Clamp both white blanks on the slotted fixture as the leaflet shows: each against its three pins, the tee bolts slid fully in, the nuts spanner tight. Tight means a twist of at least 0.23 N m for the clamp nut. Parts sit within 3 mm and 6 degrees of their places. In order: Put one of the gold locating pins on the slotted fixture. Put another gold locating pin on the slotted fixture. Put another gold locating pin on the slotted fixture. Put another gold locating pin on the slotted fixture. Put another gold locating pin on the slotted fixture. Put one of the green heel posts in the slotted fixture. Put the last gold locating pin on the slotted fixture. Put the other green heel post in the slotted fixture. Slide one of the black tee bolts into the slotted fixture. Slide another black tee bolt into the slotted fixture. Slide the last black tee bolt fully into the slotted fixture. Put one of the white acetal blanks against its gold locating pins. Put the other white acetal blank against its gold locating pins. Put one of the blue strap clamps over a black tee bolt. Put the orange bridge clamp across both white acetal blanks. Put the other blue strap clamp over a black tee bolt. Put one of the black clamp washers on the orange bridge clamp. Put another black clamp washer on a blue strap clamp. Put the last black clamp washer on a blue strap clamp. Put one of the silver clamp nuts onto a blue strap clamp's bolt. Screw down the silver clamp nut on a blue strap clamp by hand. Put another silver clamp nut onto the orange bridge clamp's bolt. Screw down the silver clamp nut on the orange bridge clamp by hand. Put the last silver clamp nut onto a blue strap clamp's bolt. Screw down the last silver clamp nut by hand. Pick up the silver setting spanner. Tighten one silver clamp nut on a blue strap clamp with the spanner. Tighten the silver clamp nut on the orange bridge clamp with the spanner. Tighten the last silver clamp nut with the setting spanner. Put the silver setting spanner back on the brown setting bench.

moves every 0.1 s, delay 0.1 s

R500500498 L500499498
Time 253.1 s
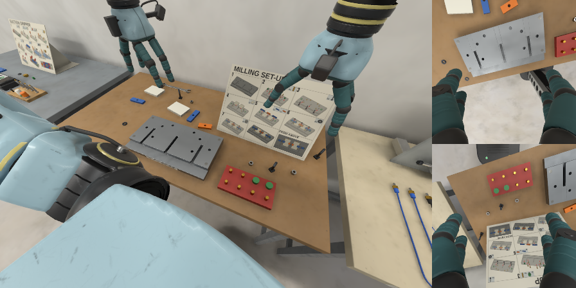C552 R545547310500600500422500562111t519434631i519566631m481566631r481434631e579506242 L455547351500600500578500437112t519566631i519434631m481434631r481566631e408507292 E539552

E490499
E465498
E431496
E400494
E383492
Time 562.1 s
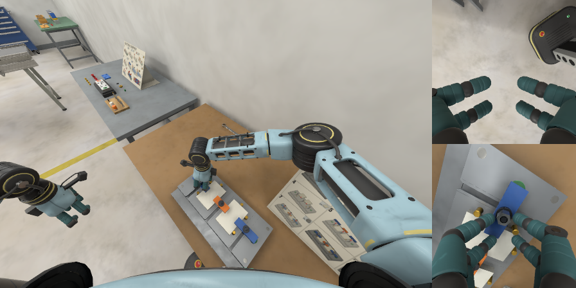C550 R489645321500600500528500596023t519480631i519520631m481519631r481481631e559565303 L389626286500600500582500442029t519523609i519477609m481477609r481523609e377549214 E500550

R496499511500419501500
R494499509500419501500
R492500507500419500500e485499499
R490500505501419500500e484499499
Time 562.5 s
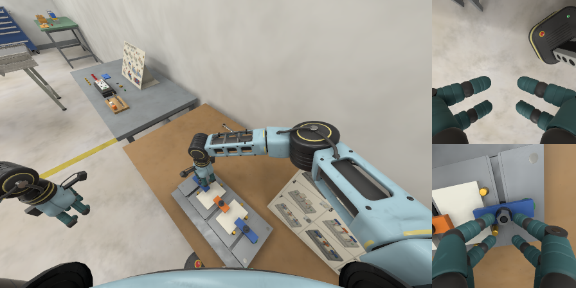C550 R488645325500600499436500577023t519480631i519520631m481519631r481480631e557564303 L389626286500600500582500442029t519523609i519477609m481477609r481523609e377549214 E500550

R489499503501419501500e484499499
R488499500500419501500e486500498
R489499497500419501500e485500499
R489500495500419500500
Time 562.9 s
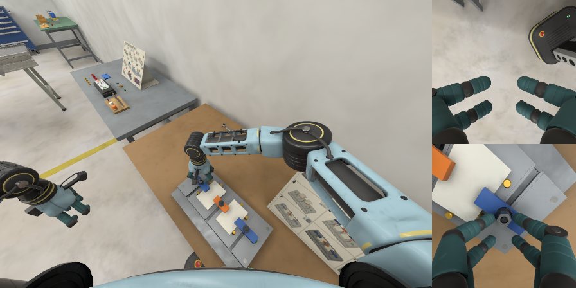C550 R484645327500600499400500501023t519480631i519520631m481519631r481480631e552563303 L389626286500600500582500442029t519523609i519477609m481477609r481523609e377549214 E500550

R490499493501419500500
R492499490501419500500
R494499488500420501500e496499499
R496500487500419501500e497497500
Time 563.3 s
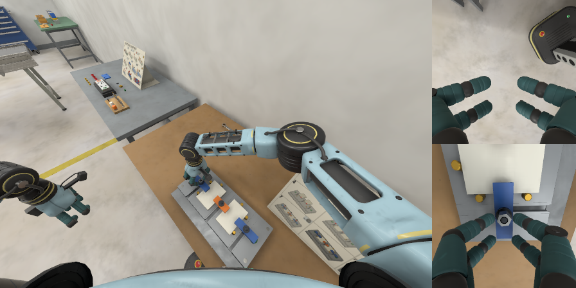C550 R481645325500600500435500424023t519480631i519520631m481519631r481480631e549564302 L389626286500600500582500442029t519523609i519477609m481477609r481523609e377549214 E500550

R499500487500419501500e498495501
R502499487500419500500
R505499487500420500500
R507499488500424500500
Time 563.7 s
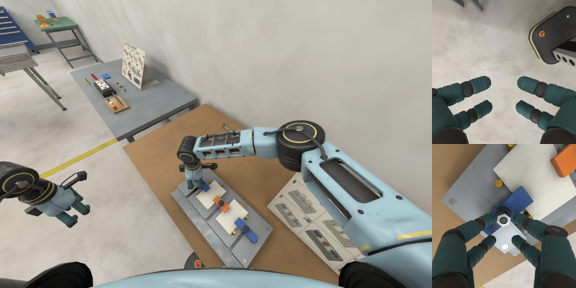C550 R480645321500600500516500401023t519480631i519520631m481519631r481480631e549562303 L389625286500600500582500442029t519523609i519477609m481477609r481523609e377549214 E500550

R506499491500443500500
hold
hold
hold
